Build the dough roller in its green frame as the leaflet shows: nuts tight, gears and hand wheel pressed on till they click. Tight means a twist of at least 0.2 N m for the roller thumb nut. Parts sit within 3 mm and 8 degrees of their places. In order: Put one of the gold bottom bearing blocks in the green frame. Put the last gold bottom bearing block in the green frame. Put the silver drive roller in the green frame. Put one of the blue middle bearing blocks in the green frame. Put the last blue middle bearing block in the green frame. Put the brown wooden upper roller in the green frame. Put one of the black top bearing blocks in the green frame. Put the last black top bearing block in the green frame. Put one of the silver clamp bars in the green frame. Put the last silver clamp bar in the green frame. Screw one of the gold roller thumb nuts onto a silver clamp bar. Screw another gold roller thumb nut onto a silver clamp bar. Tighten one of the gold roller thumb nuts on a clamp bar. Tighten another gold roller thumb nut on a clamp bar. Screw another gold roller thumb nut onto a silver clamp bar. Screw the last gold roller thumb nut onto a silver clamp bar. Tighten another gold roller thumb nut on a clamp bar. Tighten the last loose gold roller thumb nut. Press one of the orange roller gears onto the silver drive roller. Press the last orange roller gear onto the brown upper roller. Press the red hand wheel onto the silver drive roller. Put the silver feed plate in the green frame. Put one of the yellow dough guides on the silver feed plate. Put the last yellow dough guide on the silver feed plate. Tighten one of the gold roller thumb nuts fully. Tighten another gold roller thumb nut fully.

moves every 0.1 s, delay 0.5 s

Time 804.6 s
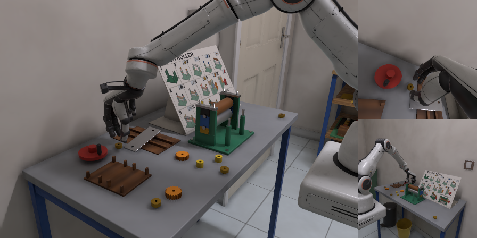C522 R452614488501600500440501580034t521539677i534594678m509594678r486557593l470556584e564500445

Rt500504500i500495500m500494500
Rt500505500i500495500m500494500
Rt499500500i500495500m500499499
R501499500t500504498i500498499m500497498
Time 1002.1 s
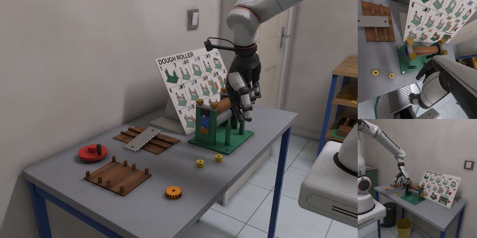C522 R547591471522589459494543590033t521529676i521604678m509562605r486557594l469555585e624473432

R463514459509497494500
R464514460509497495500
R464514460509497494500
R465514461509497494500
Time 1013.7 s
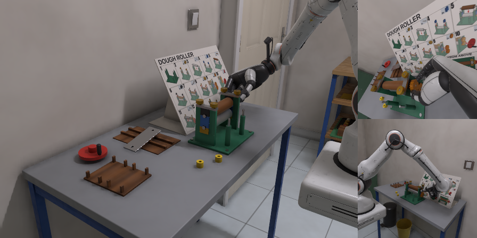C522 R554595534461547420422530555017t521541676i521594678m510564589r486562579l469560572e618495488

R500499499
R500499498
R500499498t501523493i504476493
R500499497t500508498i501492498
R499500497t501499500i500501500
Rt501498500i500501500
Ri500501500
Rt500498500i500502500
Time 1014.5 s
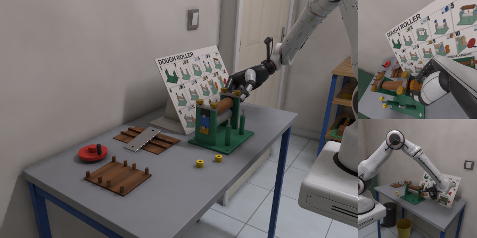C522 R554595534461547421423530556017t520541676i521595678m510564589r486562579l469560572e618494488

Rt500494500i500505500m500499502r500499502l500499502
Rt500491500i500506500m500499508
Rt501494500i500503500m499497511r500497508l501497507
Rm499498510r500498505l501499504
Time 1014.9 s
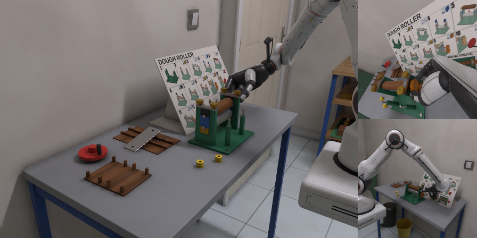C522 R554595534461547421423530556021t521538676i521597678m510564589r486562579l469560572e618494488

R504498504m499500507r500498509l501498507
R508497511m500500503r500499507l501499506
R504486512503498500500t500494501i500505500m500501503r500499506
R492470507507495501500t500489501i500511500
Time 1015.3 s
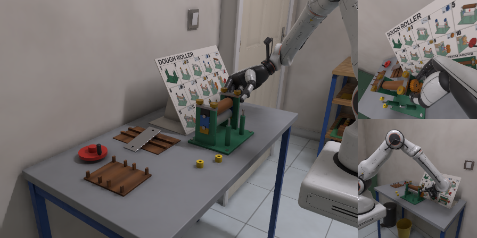C522 R553595534461547421423530556031t521530676i521603678m509562597r486560583l468558575e618494488

R478459499512493500500t500485500i500515500m500501502l501500501
R469461490515493499500t500483500i500517500m500500501
R461472480516494499500t500484500i500515500
R457487473516495498500t500489500
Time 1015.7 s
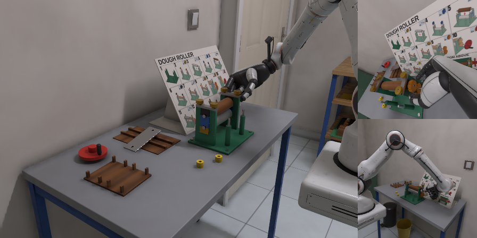C522 R555593538462548421422529555032t521529676i521604678m509561603r486558593l469556583e619495489

R455497470517497497500
R455501469517498497500
R454501467517498497500
R454501467518498497500
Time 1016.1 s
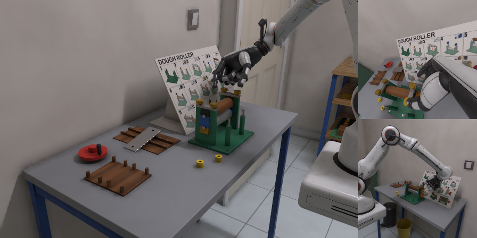C522 R543579535470564429417519552063t521509677i521625679m509562605r486557593l470556584e615487477

R455502467518498497500
R456502468518498497500
R455503468518498497500
R454505468518498497500
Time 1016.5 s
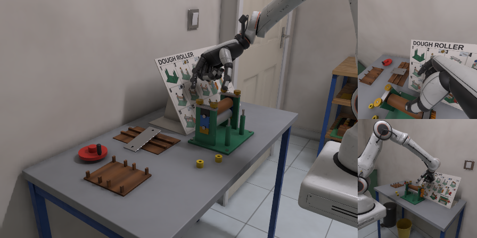C522 R524580523478581445415511551070t521504677i521628678m509562605r486557593l470556584e610480462

R454507468517497497500
R454509469517496497500t503499500
R456509472516495498500t501500500
R461510475514494498500
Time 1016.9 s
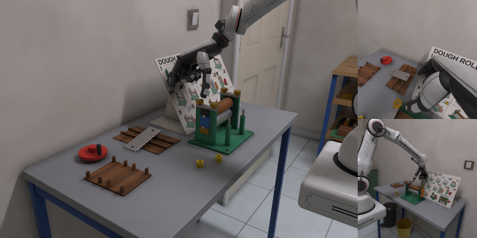C522 R504582511486594468413503549070t518503677i521628678m509562605r486557593l470556584e608477451

R463512476514494498500
R463514477514494497500
R462515478513494497500
R462516479513493497500
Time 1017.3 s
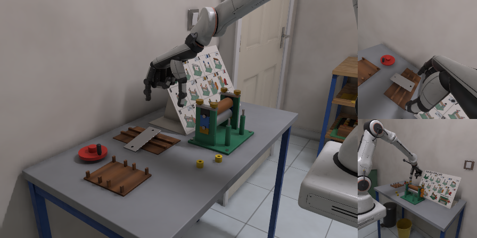C522 R485586500493599491410498543070t522504677i521628678m509562605r486557593l470556584e600478447

R461517478514492497500
R460519477514492496500
R458520476515492496500
R457521476516492496500
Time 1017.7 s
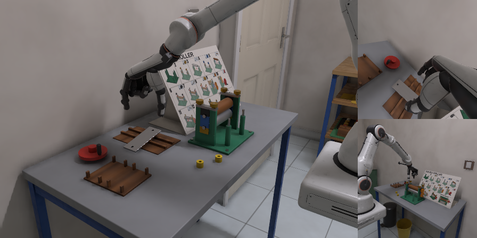C522 R468592491499599510406496534070t522504677i521628678m509562605r486557593l470556584e588483445

R458520477515492496500
R465516481513493497500
R477511488509495499500
R487506494505497500500
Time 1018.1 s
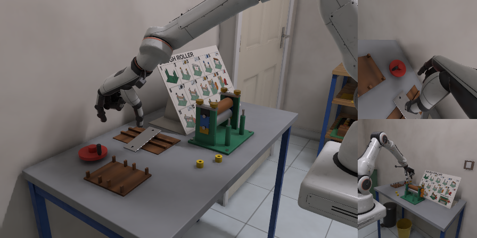C522 R450599483504595530402497521070t522504677i521628678m509562605r486557593l470556584e572492442

R494504498503498501500
hold
R501500500
hold
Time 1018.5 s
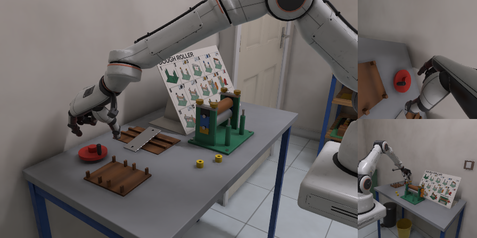C522 R435606475506588547401501511070t522504677i521628678m509562605r486557593l470556584e559504437

R501499501500500500500
hold
hold
hold
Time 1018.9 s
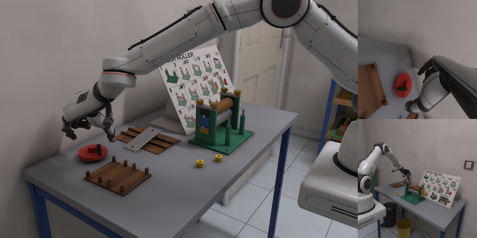C522 R433607475505587550400500510070t522504677i521628678m509562605r486557593l470556584e558506436

hold
hold
R502498501
R502498502
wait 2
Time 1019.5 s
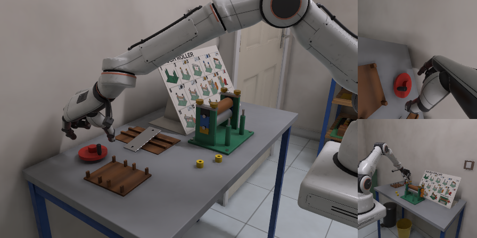C522 R433607475505587550400500510070t522504677i521628678m509562605r486557593l470556584e558506436

hold
R502506496
R502512492
R502518492500500501500
R502518494
R502518497
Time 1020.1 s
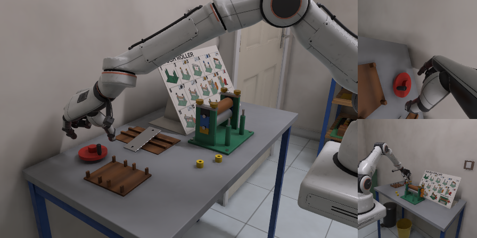C522 R433607475505587550400500510070t522504677i521628678m509562605r486557593l470556584e558506437

R501514499t500502500i500499500
R501508500t500504500i500497500
hold
Rt500504500i500497500
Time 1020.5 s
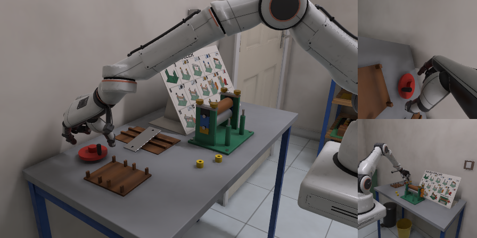C522 R433613473504587550400499510070t522504677i521628678m509562605r486557593l470556584e556508436

Rt500504500i500497500
R501499500500501500500
Rt500503500i500497500
Rt500503500i500497500
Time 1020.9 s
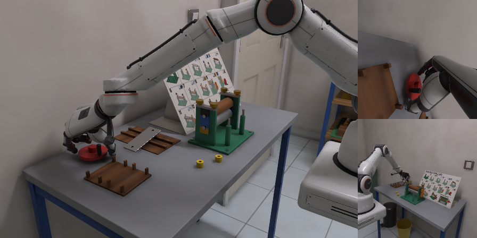C522 R433619472504587550400499510066t522506677i521626678m509562605r486557593l470556584e555510435

Rt500503500i500497500
Rt500504500i500497500
Rt500499500i500496500
Rt499500500i500500499
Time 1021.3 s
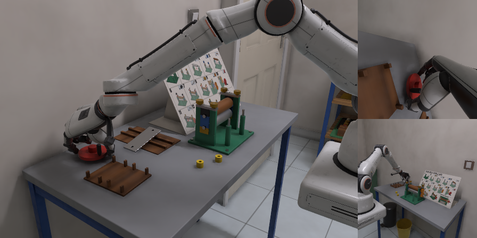C522 R433619472505587550401499510060t522511677i521623678m509562605r486557593l470556584e554510435

Rt500511499i501489499m500500498r500500498l500500499
R502497501t501525498i502479499m500499495r500500496l500500496
R503490501t502533496i502470497r500500496l501500496
R507480504499500501500m500500495r500500496l501501496
R518472512495500502500t501534495i502467495m500500495r500500496l501501496
R529467520492501503500r500501496
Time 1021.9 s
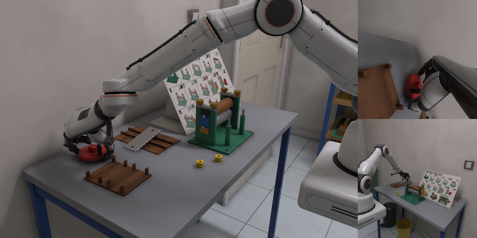C522 R433619472505587550401499510056t522513677i522619678m509562605r486557593l470556584e554510435

R535465526490502503500m500500496r500501496l500501497
R537464527489502502500t502533495m500500496r500501496l500501497
R537467526489502502500m500500496r499501496l500501497
R535468525489502503500m500501496r499501497l500501497
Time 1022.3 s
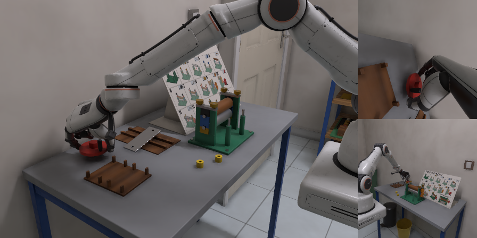C522 R437612474503588548401498510053t522515677i521618678m509561598r486557587l470557579e559504437

R533472524490502502500
R531475522491501502500m500502498r500502498l500501499
R530479520492500502500
R530482521492500503500
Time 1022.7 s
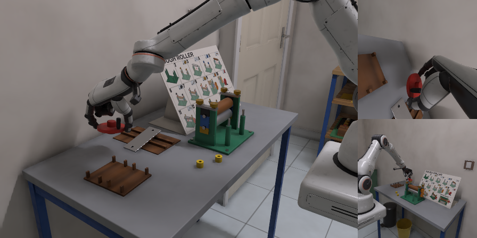C522 R451598484499594534401494513053t521515677i521618678m509561593r486558582l470558575e576490442

R529484521492500503500
R529485521492500503500
R531485522492499504500
R535486524492499505500
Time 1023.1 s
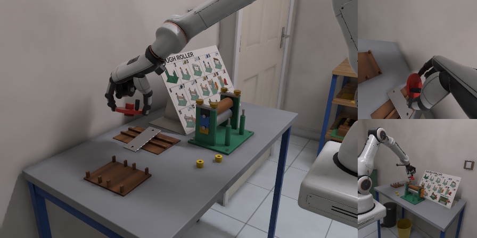C522 R464587492495597522401491515054t521516677i521618678m509563590r486560580l469559573e589482445

R538487526491498505500
R542488529490498506500
R545487532490498507500
R546487533490497508500
